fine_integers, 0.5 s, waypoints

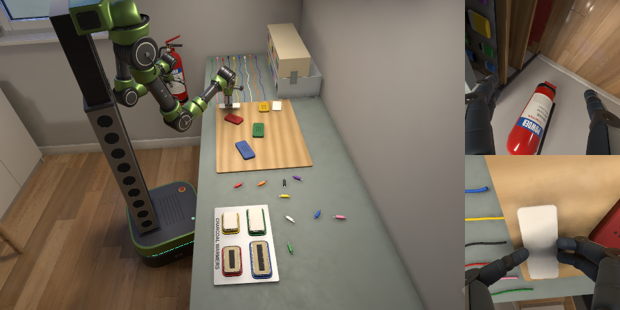R 513 44 883, 0 0 -100, -39 -92 0, 37, tips 0 -27 129, 12 27 131, -12 27 131. L 282 428 865, 33 34 -88, -94 6 -33, 126, tips 0 75 145, 12 -74 147, -12 -74 147. Base. Camera 21 -1331 1813, 25 70 -67, 92 -38 -6
51313,4356,88311,30770,-6286,8,3673,0,-2710,12919,1152,2674,13099,-1151,2671,13113,28187,42803,86470,-18683,18687,105,12610,0,7519,14543,1151,-7409,14652,-1152,-7409,14652,0,0,0

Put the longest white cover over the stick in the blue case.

49338,-3134,92738,30326,-8160,15,2190,0,-1508,12419,1152,1726,12750,-1152,1772,12811,28180,42815,86460,-18673,18681,116,12610,0,7520,14542,1152,-7410,14652,-1151,-7410,14652,0,2,-1
